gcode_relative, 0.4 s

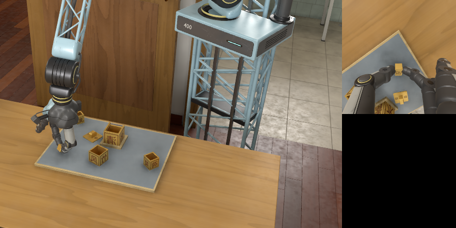R 750 -118 45, 0 -9 -100, -22 -97 8, 14, tips 0 -20 175, 30 105 173, 0 17 177, -30 100 175. Camera 1535 868 1005, -68 -48 -55, -62 78 7

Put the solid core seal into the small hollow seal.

G91 G1 X-6.6 Y0.3 Z1.6 A-3.0 B-11.9 C1.2 S0.0
M100 (middle) 0.0 -0.9 -0.5
